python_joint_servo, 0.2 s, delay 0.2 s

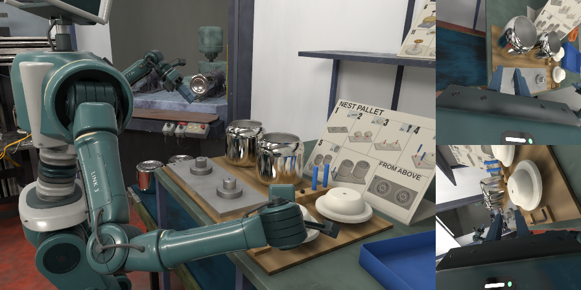R joints -7 41 46 87 -74 97 14, 376 -476 138, 57 74 -36, -16 -32 -93, 26. L joints 44 59 -24 122 -103 79 41, 476 221 250, 53 -44 -72, -22 -90 39, 24. Torso joints 456. Base. Camera -56 -995 497, 45 84 -31, 88 -47 0
right.servo_j([-0.125, 0.717, 0.797, 1.514, -1.300, 1.688, 0.251])
right.gripper.move(0.026)
left.servo_j([0.769, 1.027, -0.412, 2.131, -1.794, 1.372, 0.716])
left.gripper.move(0.024)
torso.move(0.456)
base.move(0.000, 0.000, 0.000)

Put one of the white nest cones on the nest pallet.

right.servo_j([-0.102, 0.721, 0.709, 1.302, -1.345, 1.663, 0.113])
left.servo_j([0.949, 0.973, -0.642, 2.061, -2.070, 1.624, 0.681])
